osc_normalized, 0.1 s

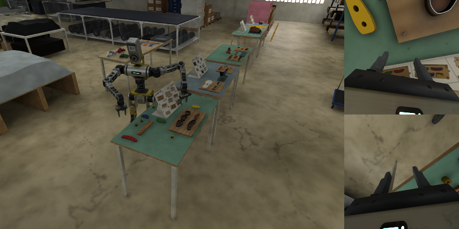R 530 -35 84, 0 0 -100, -70 71 0, 58. L 132 559 84, 0 0 -100, 73 -68 0, 69. Base. Camera 2279 817 1313, -83 -15 -54, -19 98 1

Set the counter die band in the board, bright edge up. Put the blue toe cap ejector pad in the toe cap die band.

[0.000, 0.000, 0.000, 0.000, 0.000, 0.000, -0.05, -0.005, -0.001, 0.000, 0.000, 0.000, 0.000, -0.26, -0.076, -0.003, 0.088]
